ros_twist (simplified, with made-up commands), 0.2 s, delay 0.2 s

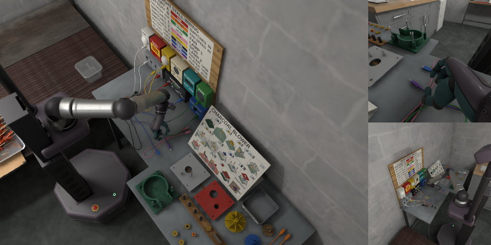R 455 -302 48, 4 -55 -83, -99 -14 5, 14, tips 17 27 107, 18 67 108, 7 44 74, -10 40 66, -21 39 60. Base. Camera 27 -1000 1634, 32 39 -87, 79 -61 1

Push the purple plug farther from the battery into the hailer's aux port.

twist: {linear: {x: 0.000, y: 0.000, z: 0.000}, angular: {x: 0.00, y: 0.00, z: 0.00}}
gripper: {position: 0.014}
thumb: {thumb_x: 0.000, thumb_y: 0.000, thumb_z: 0.000}
index: {index_x: 0.000, index_y: 0.000, index_z: 0.000}
middle: {middle_x: 0.000, middle_y: 0.000, middle_z: 0.000}
ring: {ring_x: 0.000, ring_y: 0.000, ring_z: 0.000}
little: {little_x: 0.000, little_y: 0.000, little_z: 0.000}
cmd_vel: {linear: {x: 0.000, y: 0.000}, angular: {z: 0.00}}
